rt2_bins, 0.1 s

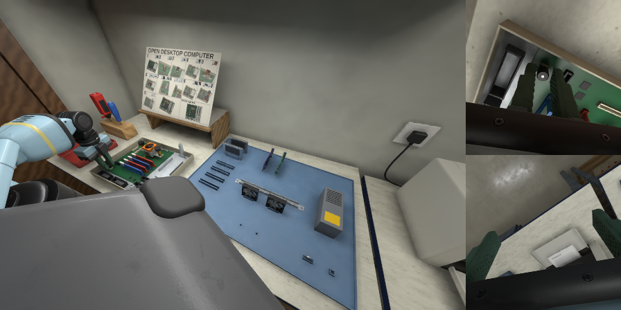R 331 -374 400, 0 0 -100, 0 100 0, 110. L 88 774 36, 1 -1 -100, 78 63 1, 19. Base. Head 49 41. Camera 180 63 508, 49 56 -66, 75 -66 0

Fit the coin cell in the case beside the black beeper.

0 128 128 128 128 128 128 0 129 126 141 128 128 128 212 128 128 128 128 128
